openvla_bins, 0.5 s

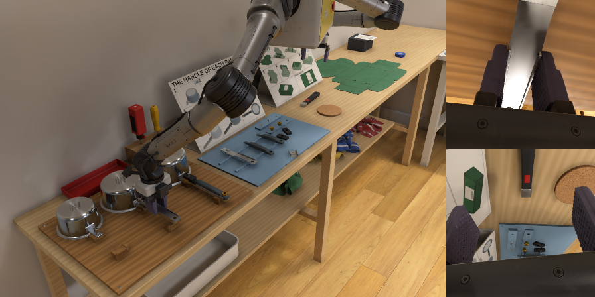R 429 -426 2018, -2 92 40, 91 18 -38, 94. L -202 175 1313, 5 86 51, 66 -41 63, 27. Base. Camera 865, -4 -86 -51

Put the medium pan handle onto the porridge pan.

128 128 128 128 128 128 255 128 132 130 128 128 128 0 128 128 128
